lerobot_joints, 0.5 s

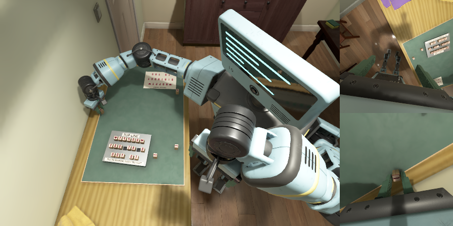R joints -49 101 59 67 -81 77 -124, 439 -672 43, 2 0 -100, 94 34 2, 26. L joints 152 6 -80 66 -58 115 -109, 432 10 446, 0 0 -100, 0 -100 0, 110. Torso joints 426. Base. Camera 617 33 949, -40 -37 -84, -67 74 0
{"right_j1.pos": -48.8, "right_j2.pos": 101.5, "right_j3.pos": 59.3, "right_j4.pos": 66.8, "right_j5.pos": -80.7, "right_j6.pos": 77.2, "right_j7.pos": -123.7, "right_grip.pos": 23, "left_j1.pos": 152.3, "left_j2.pos": 5.9, "left_j3.pos": -79.9, "left_j4.pos": 66.0, "left_j5.pos": -58.4, "left_j6.pos": 115.5, "left_j7.pos": -109.1, "left_grip.pos": 100, "t1.pos": 425.6, "forward.pos": 0.0, "left.pos": 0.0, "turn_left.pos": 0.0}

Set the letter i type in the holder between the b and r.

{"right_j1.pos": -47.1, "right_j2.pos": 100.9, "right_j3.pos": 59.5, "right_j4.pos": 68.3, "right_j5.pos": -81.7, "right_j6.pos": 78.8, "right_j7.pos": -122.5, "right_grip.pos": 0, "left_j1.pos": 152.3, "left_j2.pos": 6.0, "left_j3.pos": -79.9, "left_j4.pos": 66.1, "left_j5.pos": -58.3, "left_j6.pos": 115.5, "left_j7.pos": -109.0, "left_grip.pos": 100, "t1.pos": 425.6, "forward.pos": 0.0, "left.pos": 0.1, "turn_left.pos": 0.0}
